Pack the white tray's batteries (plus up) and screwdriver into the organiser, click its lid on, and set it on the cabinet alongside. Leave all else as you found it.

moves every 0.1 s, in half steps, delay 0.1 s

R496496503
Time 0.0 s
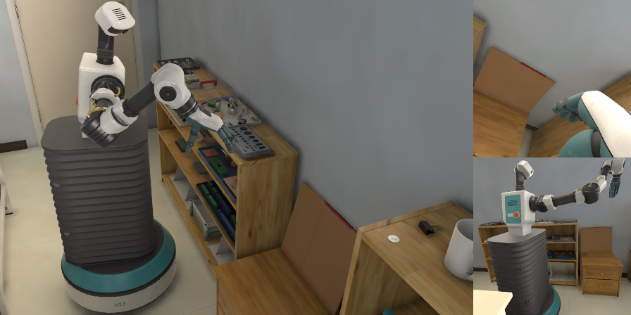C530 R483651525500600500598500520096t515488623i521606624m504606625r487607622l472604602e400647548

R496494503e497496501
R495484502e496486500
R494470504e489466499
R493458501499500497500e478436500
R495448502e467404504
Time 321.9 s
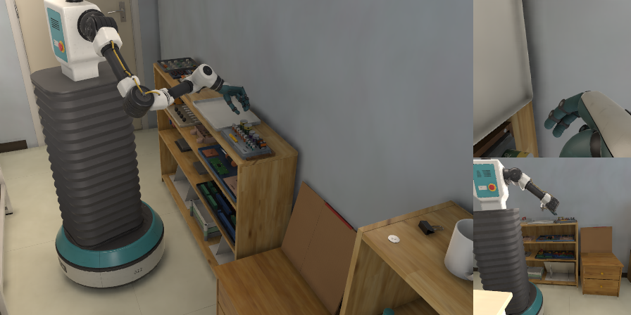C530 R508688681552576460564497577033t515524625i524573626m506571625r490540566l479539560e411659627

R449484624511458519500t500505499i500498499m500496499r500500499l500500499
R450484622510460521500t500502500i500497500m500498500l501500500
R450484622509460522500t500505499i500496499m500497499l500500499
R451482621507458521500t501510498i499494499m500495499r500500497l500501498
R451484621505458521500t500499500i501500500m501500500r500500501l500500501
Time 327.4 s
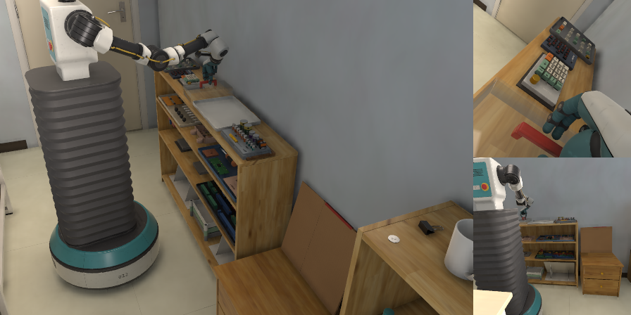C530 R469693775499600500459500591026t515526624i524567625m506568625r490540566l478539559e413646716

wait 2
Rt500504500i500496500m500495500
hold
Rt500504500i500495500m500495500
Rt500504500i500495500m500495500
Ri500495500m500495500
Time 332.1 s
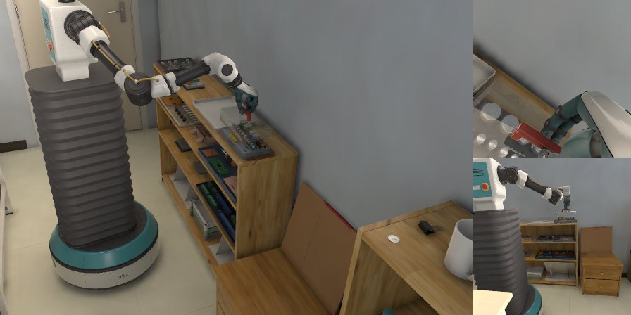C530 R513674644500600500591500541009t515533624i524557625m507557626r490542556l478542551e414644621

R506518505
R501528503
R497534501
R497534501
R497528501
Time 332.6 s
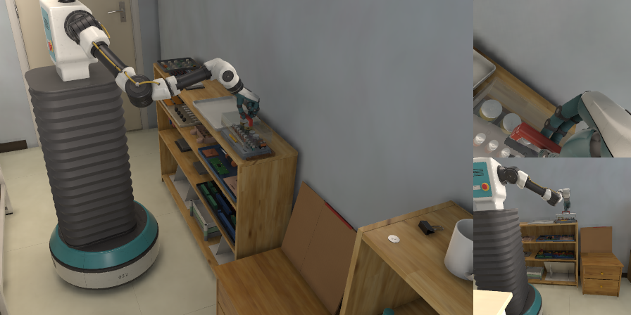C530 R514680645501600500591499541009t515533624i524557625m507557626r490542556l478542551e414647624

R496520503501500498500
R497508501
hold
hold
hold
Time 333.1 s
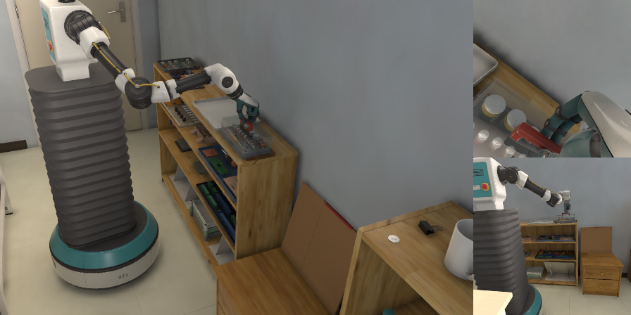C530 R514685645502600500591498541009t515533624i524557625m507557626r490542556l478542551e413649625

hold
hold
R496494500t502517495i498493498r500501500
hold
hold
R496494503
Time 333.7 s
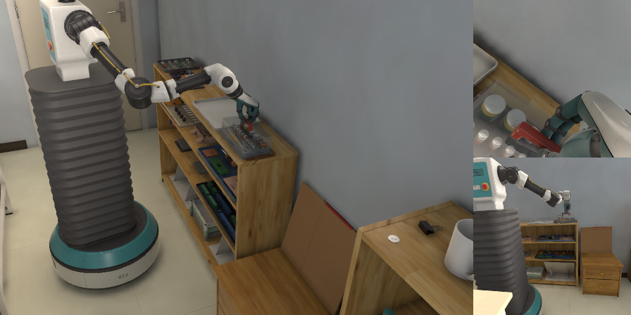C530 R514685645502600500591498541009t516534624i523558626m507557626r490543556l478542551e413649624

hold
hold
R497498501502496501500
R496500500504492500500
R496504500
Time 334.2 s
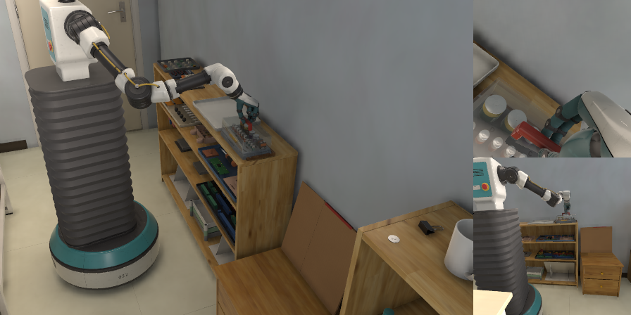C530 R514685645501600501591498542009t516534624i523558626m507558626r490543556l478542551e413649625

R496504500502496501500
R497506501
R497504501
hold
hold
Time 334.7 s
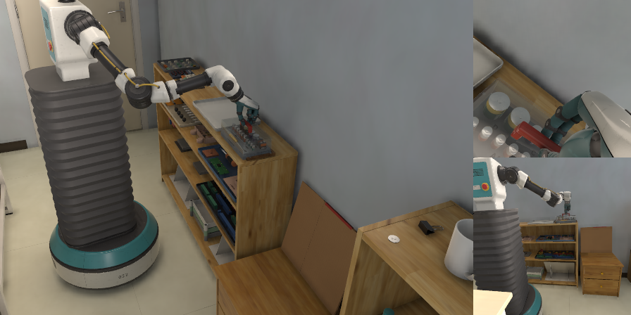C530 R514687645501600502589498545009t516534624i523558626m507558626r490543556l478542551e413649625

hold
R495498502497504501500t501512496i499494498m499494497
R494500504495508502500t500504499i500498499m500498499
R494508504t500499500i500501500m500501500
R496518503t500497500i500503500m500503500
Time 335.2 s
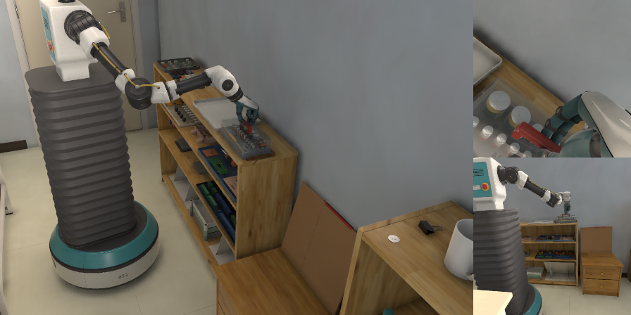C530 R514688645500600500591500542010t515533624i524559626m506558626r490543556l478542551e413650625

R495528502t500495500i500505500m500505500
R497530501t500494500i500507500m500508500r500499502l500498504
R497524501t500497500i500505500m500505500r500498506l500499503
R497530501m500505500r500499504l501498506
R497534501i500504500r500499503
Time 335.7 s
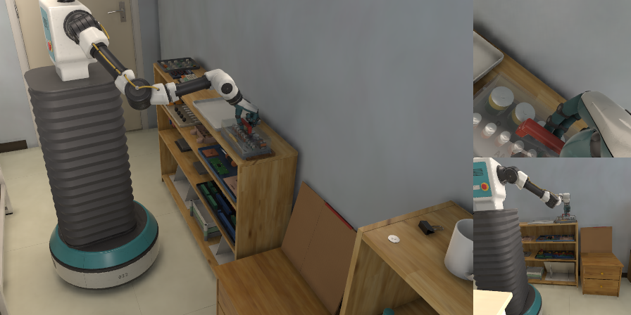C530 R514691645501600500591499542019t516530624i523563625m506564625r490541560l478540554e413652627

R497540501t499497501r500500502l500500503
Ri501504501l500500502
R499540502r500499504l500500503
Rt500503500i500499500m500498500l501499501
R498538504t500509498i499497499m500495499r500500499l501500498
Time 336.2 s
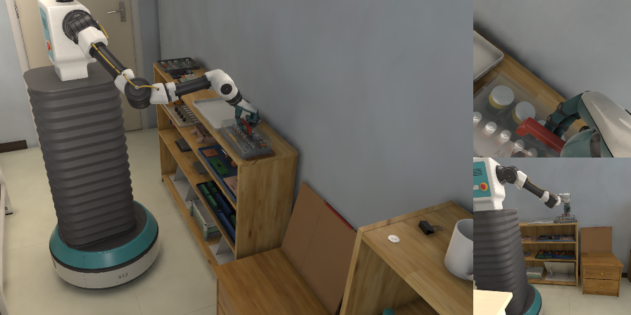C530 R514692645501600500591499542020t516530623i524564625m506566625r490540564l478539559e413652628

R496528503t500513497i499495499m500494498r500500497
R496514503
R497500505r500500497l501500498
R492488507t500504499m500499500l500500498
R489484513t500501500i500498500m500501501r500500497l500500498
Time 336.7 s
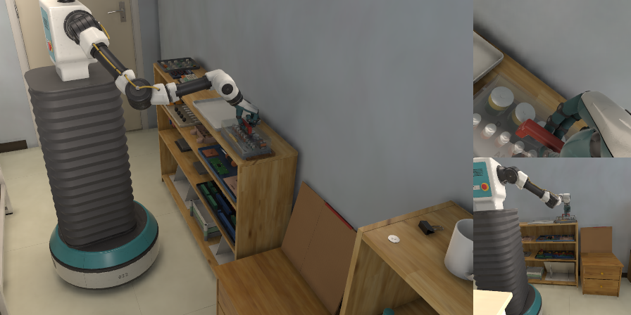C530 R514692645500600501591500542009t516537622i523562624m506560623r490540561l479539556e413652627

R488484519t500499501i500500501r500500497l500500498
R492486516t500490502i501505501m500505502r500500505l500500504
Rt500489502i501505501m500505502
Rt501490502
Rt500497501l500500502
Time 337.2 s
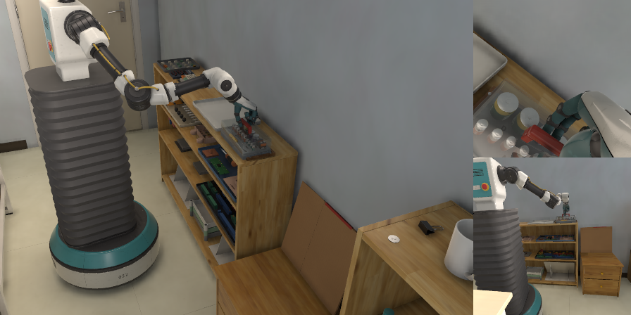C530 R512690648500600500591500542022t515528624i524564625m506565625r490540564l479539558e412652626

Rt500502500r500500502
hold
Rt500508499i500496500m500495500
hold
Rt500506500i500496500m500494500
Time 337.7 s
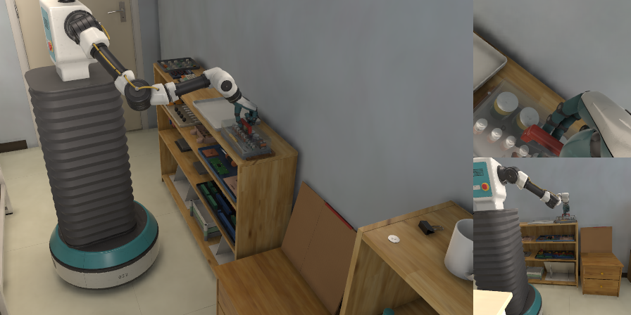C530 R512690647500600500591500542018t515530625i524564625m506563626r490540566l479539559e412652626

Rt500504500i500495500m500494500
Rt500504500m500494500
Rt500500499i500495500m500494500
Rt500499500i500495500m500499499
Rt500506498i499498499m500497498r500500499
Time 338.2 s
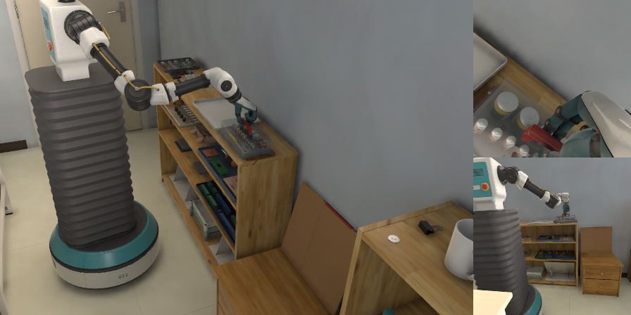C530 R512690647500600500591500542008t515534624i524558626m507556626r490540566l479539559e412652626

Rt501517495i498495497m499493496r500500498l500500498
Rt503525491i498491496m499489495r500500497
Rt503526489i498489495m499488494r500500497l501500497
R499488502t503523490i498489496r500500497
R499484502r500500497l501501498
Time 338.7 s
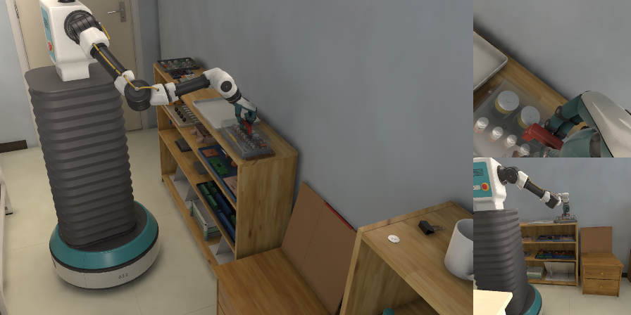C530 R512691647500600500591500542002t515538623i524556625m506554625r491540563l479539557e412652626

R499474502r500500497l500501498
R498464504t502522491r500500497l500500498
R496454503i498488495r500500497l500500498
R495450502
R496446500i498487495r499501498l500501498
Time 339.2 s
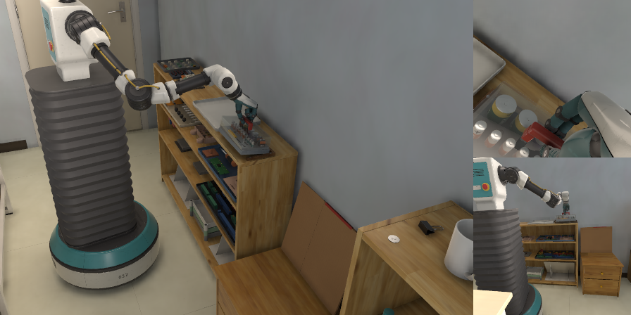C530 R513686648500600500591500542002t515539623i524557625m507554625r491540559l479540553e412651625

R497450501
R497462501
Rt503521491m498488493r500501499l500501499
hold
hold
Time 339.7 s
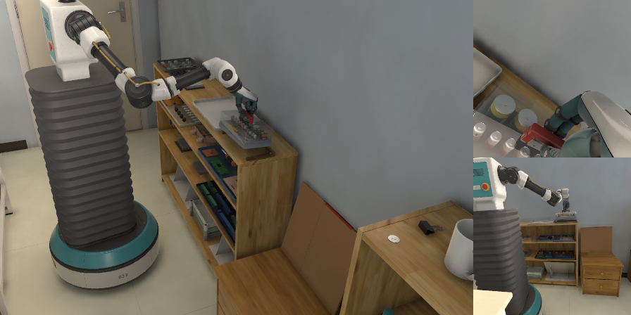C530 R513680647500600500591500542002t515539623i524557625m506555625r490541557l478541552e413648624

Rr500501499
hold
hold
hold
hold
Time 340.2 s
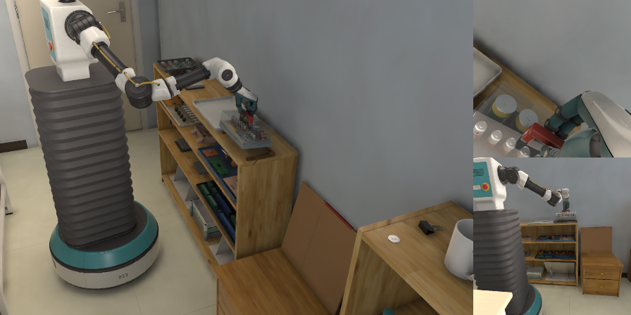C530 R513680647500600500591500542002t515539623i524557625m505554625r490542556l478542551e413648624

hold
hold
hold
hold
hold
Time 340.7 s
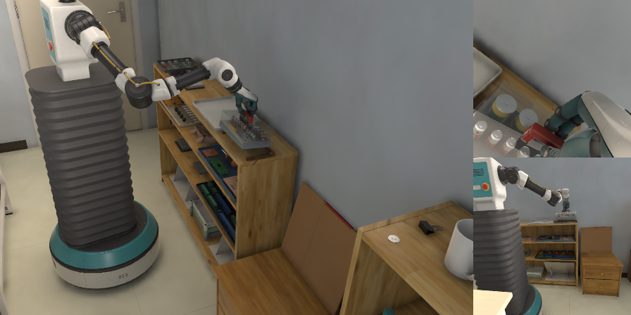C530 R513680647500600500591500542002t515539623i524557625m505554625r490542556l478542551e413648624

hold
hold
hold
Rt503520491i497486494r500501499
hold
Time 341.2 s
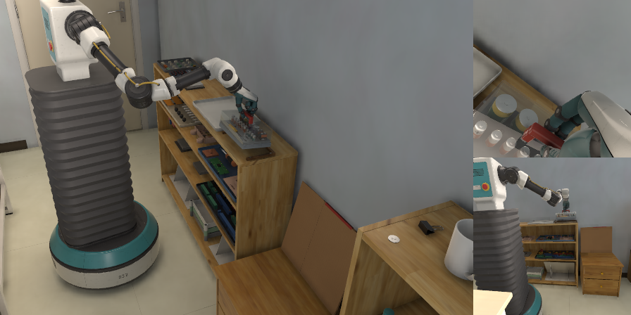C530 R513680647500600500591500542002t515539623i524557625m505554625r490542556l478542551e413648624

hold
B501497499
B502491496
B504483493
B505476490
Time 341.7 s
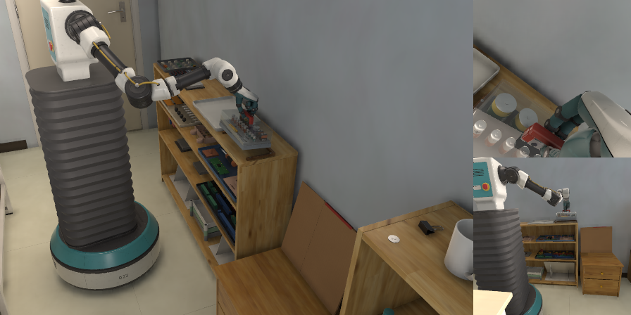C530 R513680645500600500591500541001t515539623i524557625m505554625r490543556l478542551e414648622

B507469487
B508463484
B509457482
B510453480
B511448478
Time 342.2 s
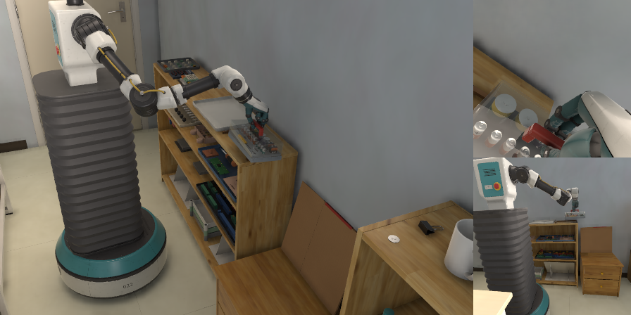C530 R522680624500600500593500537001t514539623i524557625m505554625r490543556l478542551e421648605

B512445477
B512444476
B512443475
B512442476
B512443476
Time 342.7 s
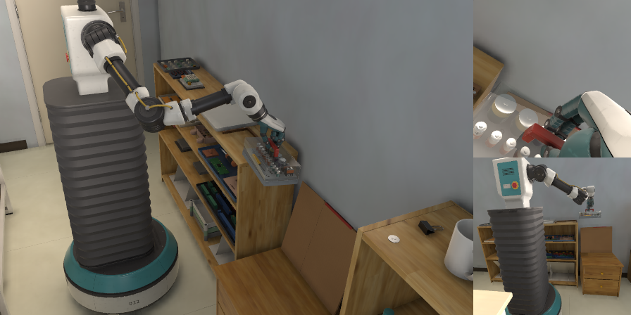C530 R534681585500600500596500528001t514539623i524557625m505554625r490543556l478542551e432648576

Rt503520492 B512445477
B511447477
B510450479
B509455481
B509460483
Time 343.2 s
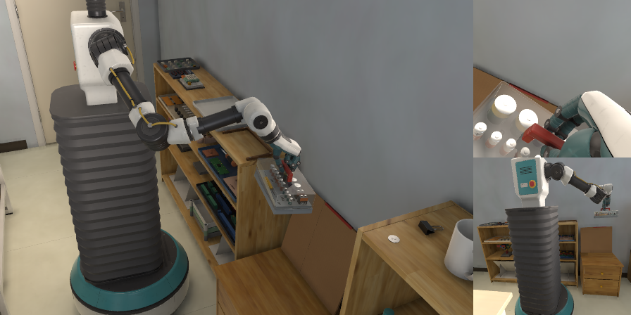C530 R543681543500600500598500519002t514539623i524557625m505554625r490543556l478542551e440648545

B508466485
B506472488
B505479491
B503487495
Ri497486494 B502494497
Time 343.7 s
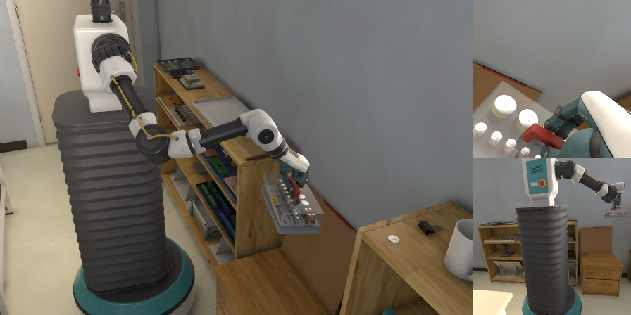C530 R546680522500600500599500515002t514539623i524556625m505554625r490543556l478542551e443648527

hold
hold
hold
hold
hold
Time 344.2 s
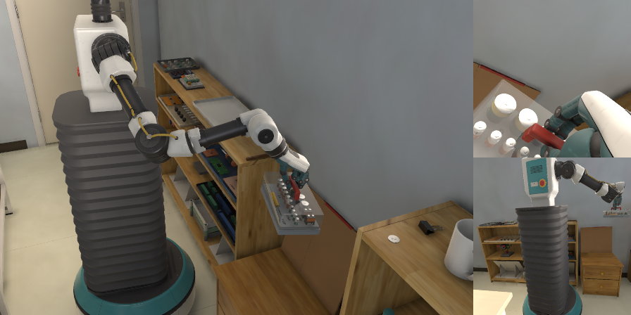C530 R545680522500600500599500515001t514539623i524556625m505554625r490543556l478542551e443648526

hold
hold
hold
hold
Ri496485494
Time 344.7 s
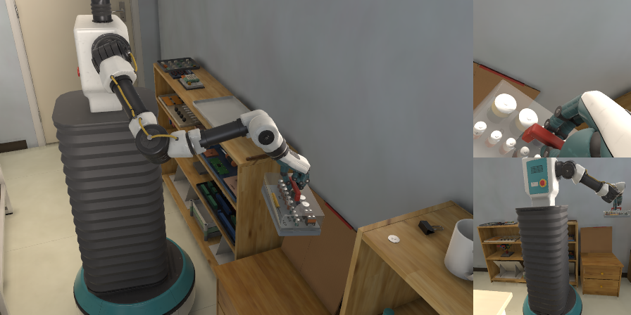C530 R546680521500600500599500515001t514539623i524556625m505554625r490543556l478542551e444648526

hold
hold
hold
hold
hold
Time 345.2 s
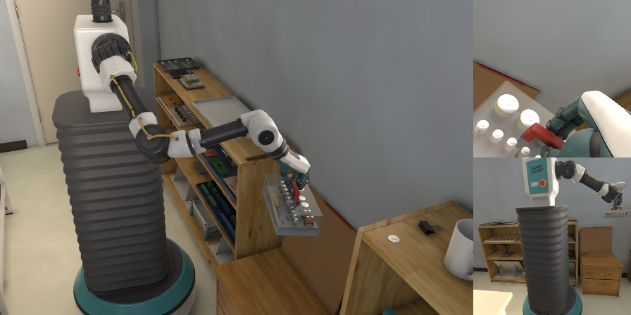C530 R546680521500600500599500515002t514538623i521557625m505554625r490543556l478542551e444648526

hold
hold
Rt503520492i499485493m501489494
hold
hold
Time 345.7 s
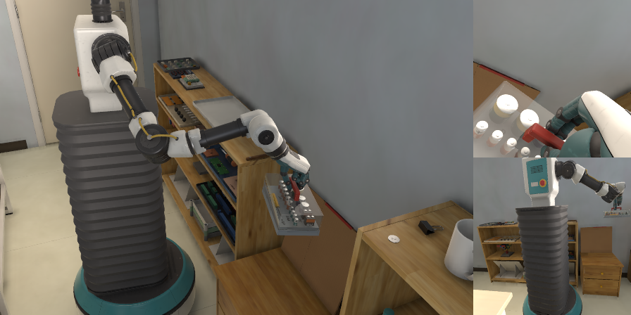C530 R546680521500600500599500515001t514538623i522556625m506554625r490543556l478542551e444648526

Rt502520492m499491495
hold
hold
hold
hold
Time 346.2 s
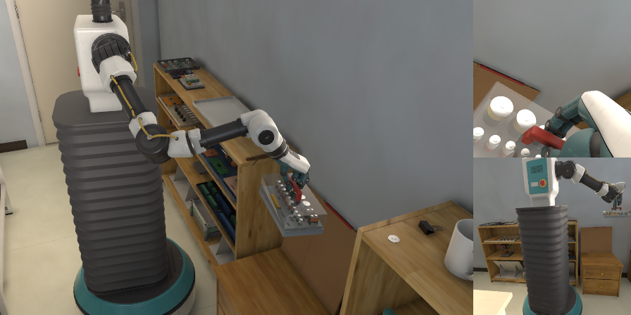C530 R546680521500600500599500515001t513538623i523555624m507554625r490543556l478542551e444648526

hold
Rt504520492i498487494m498489494
hold
hold
hold
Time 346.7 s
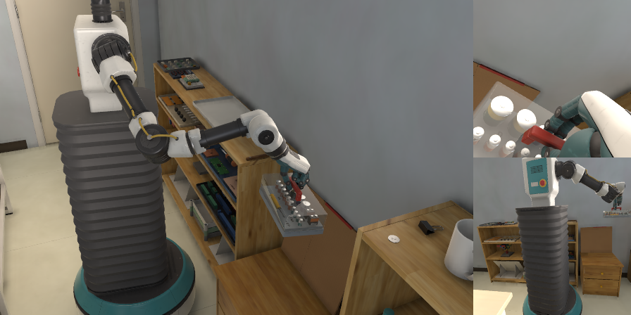C530 R546680521500600500599500515001t513538623i524555624m506554625r490543556l478542551e444648526

hold
R493506510500498500500t505520493m500488494
R487526521500496500500
R480558535500492500500
R476578544501490498500
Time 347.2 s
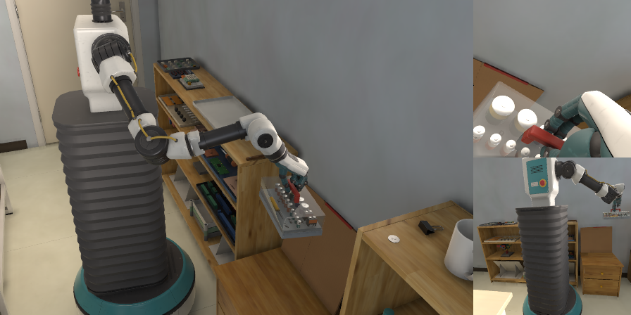C530 R545683523499600500599501516001t514538624i524555624m506554625r490543556l478542551e443649526

R471596553501488498500
R470602556499488497500
R470606559498488499500
R470608559498488499500
R471606557501486498500
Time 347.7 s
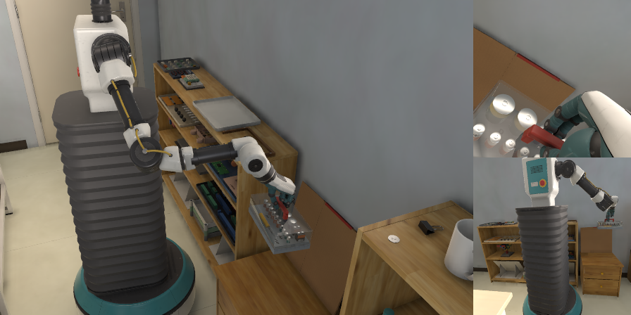C530 R538711536500600500597500526002t515538624i524556624m506554625r490543556l478542551e436662533

R471604557501486498500
R470606556501486498500
R470604556500488500500
R470602555500488500500
R474592552501488498500
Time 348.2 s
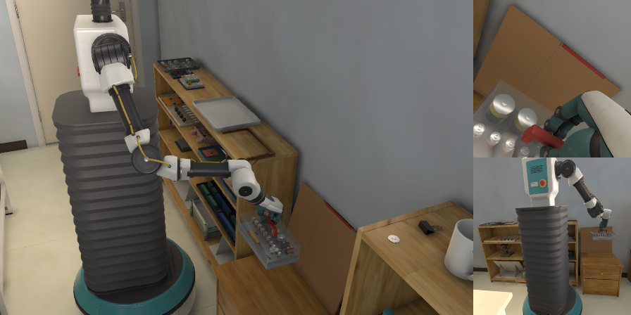C530 R532740549499600500593501536002t515538624i524556624m506554625r490543556l478542551e432674547

R478570543499490497500
R485546530499494497500
R492516516
hold
hold
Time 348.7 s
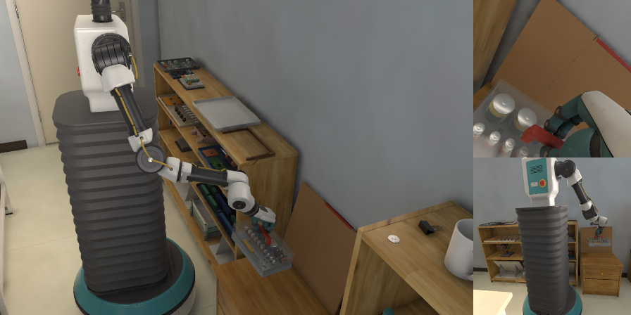C530 R528755556500600500591500542002t515538624i524555624m507554626r490543556l478542551e433678557

hold
hold
Rt505521491m499489493
R499490502
hold
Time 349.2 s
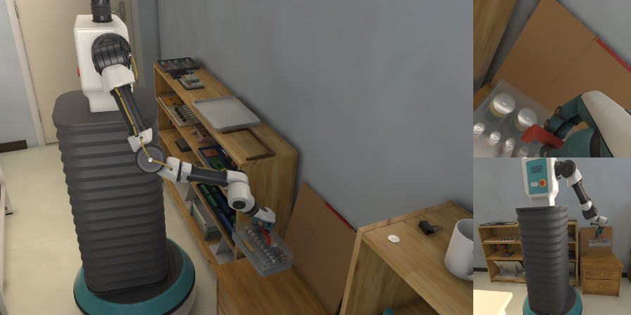C530 R528755557500600500591500542001t515538624i524556624m507554625r490543556l478542551e433678557

hold
hold
hold
hold
hold
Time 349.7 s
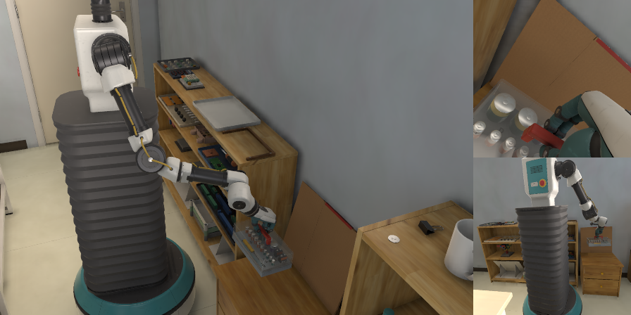C530 R528755557500600500591500542001t516538624i524556625m507554625r490543556l478542551e433678557

hold
Rt503520492i496485493m498490494
hold
hold
Ri498486494m499489494
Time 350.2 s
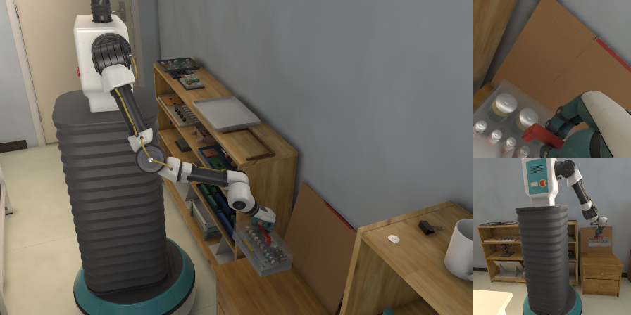C530 R528755557500600500591500542001t515538624i522556625m506554625r490543556l478542551e433678557

hold
hold
hold
hold
hold
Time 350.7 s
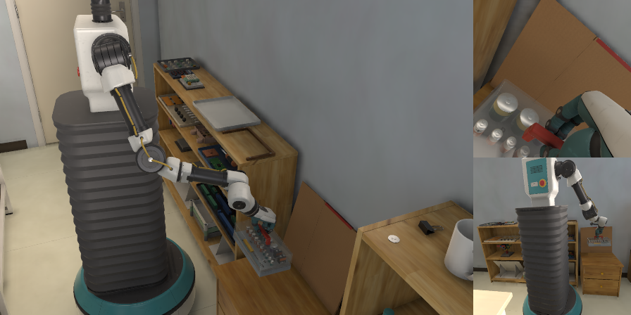C530 R528755557500600500591500542001t515538624i522556625m506554625r490543556l478542551e433678557

hold
hold
hold
hold
R497492501
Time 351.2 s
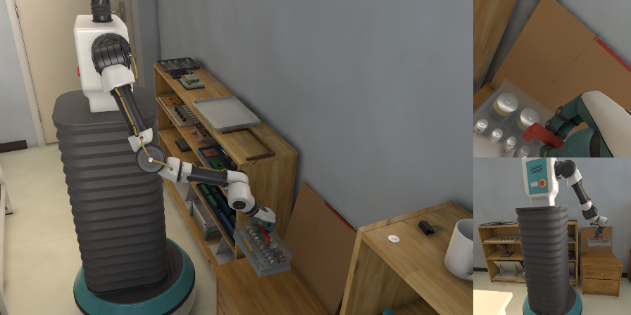C530 R528755557500600500591500542001t515538624i522556625m506553625r490543556l478542551e433678557

R497502501e502512496
R497518501t502519492e501528494
R496534503500500500500e501544494
R497544501e504548497
R499542502e504546497
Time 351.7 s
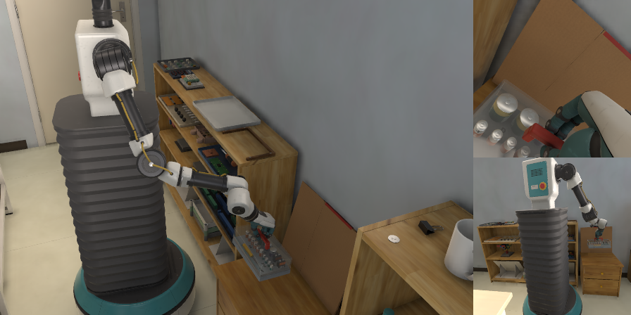C530 R528762557500600500591500542001t514538624i522556625m506554625r490543556l478542551e434682557

R499538502e503546495
R497532501e499546493
R498530499e498546490
R498532499e498546490
R497534501500500500500e500548491
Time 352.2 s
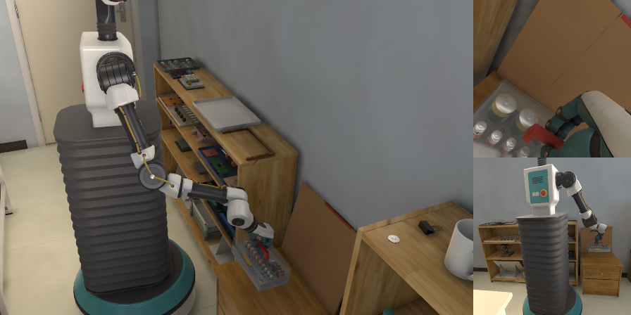C530 R528773556500600500591500542001t514538623i522556625m506554625r490543556l478542551e434694557

R497538501e499548493
R499534502e499548493
R499534502e499548493
R499532502e498548490
R497534501e498548490
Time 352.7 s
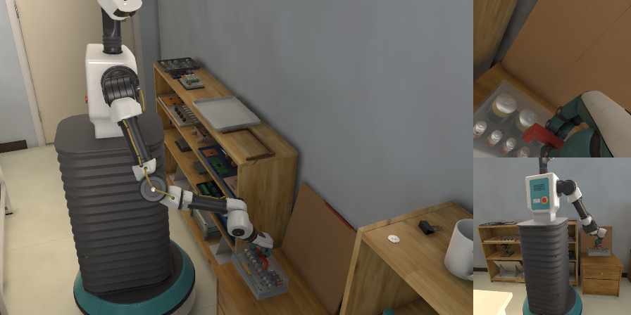C530 R528785556499600500591501542001t514538623i522556625m506554625r490543556l478542551e433706556

R499530502e496548489
R500522500e495546484
R502506501e496534485
R502494501501500498500
R501486503
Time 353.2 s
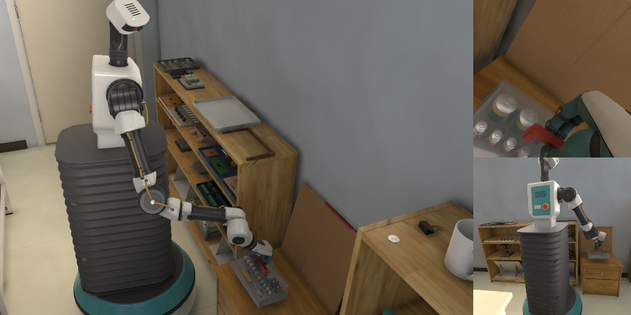C530 R528793556499600500591501542001t514538623i522556625m506554625r490543556l478542551e432717553

hold
hold
hold
hold
hold
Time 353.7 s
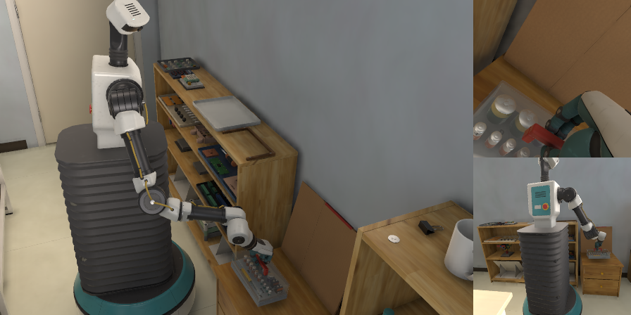C530 R528792557500600500591500542001t514539623i522556625m506554625r490543556l478542551e432718553

hold
hold
hold
hold
hold
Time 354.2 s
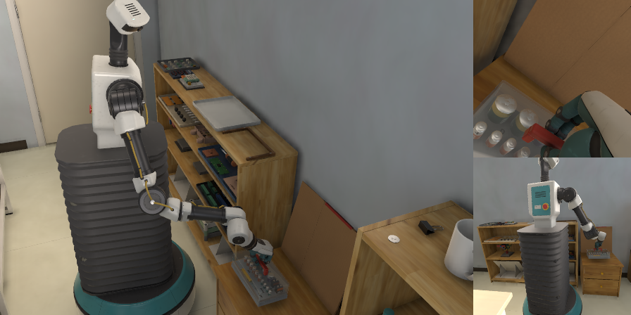C530 R528792557500600500591500542001t514538623i522556625m506554625r490543556l478542551e432718553

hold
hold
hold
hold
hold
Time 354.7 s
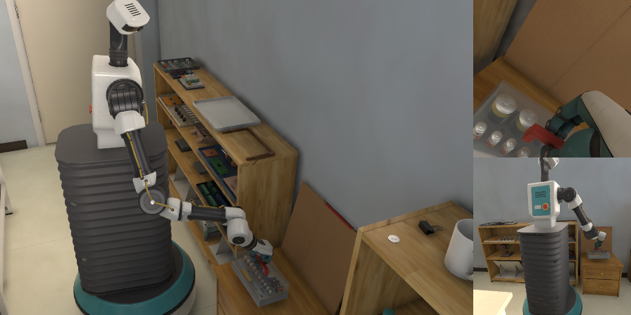C530 R528792557500600500591500542001t514538623i522556625m506554625r490543556l478542551e432718553

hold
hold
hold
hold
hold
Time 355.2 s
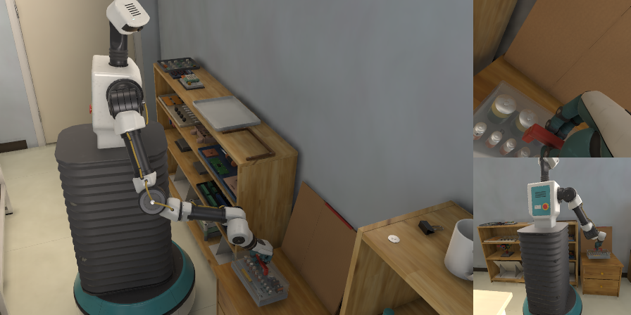C530 R528792557500600500591500542001t514539623i522556625m506554625r490543556l478542551e432718553

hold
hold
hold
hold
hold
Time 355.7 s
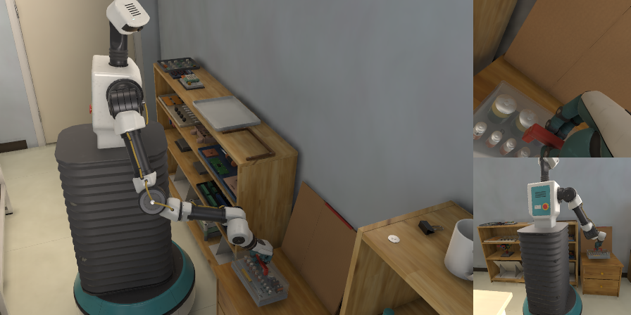C530 R528792557500600500591500542001t514538623i522556625m506554625r490543556l478542551e432718553

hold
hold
R508516502499500497500
R516538504
R513542504
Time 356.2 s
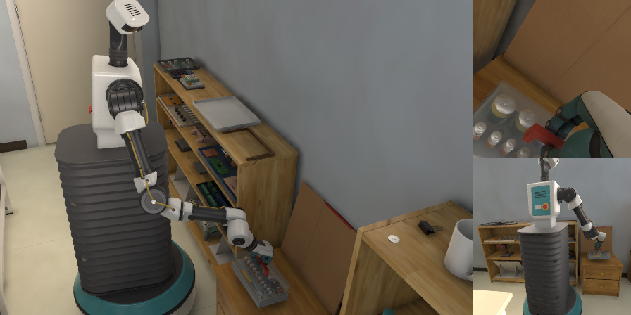C530 R529795557500600500591500542001t514539623i522556625m506554625r490543556l478542551e433718554

R508524502
R495514497
R486510493
R487508494
R491510496
